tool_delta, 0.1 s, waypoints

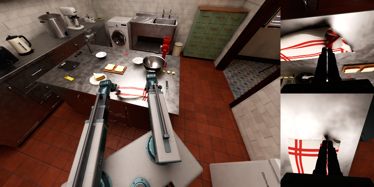R 79 694 517, 0 100 4, -27 4 -96, 3. L -197 660 556, 14 86 49, -96 0 27, 3. Camera 726, 0 78 63, 100 0 0

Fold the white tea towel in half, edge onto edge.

R500500500501497499531 L499501500500500500503
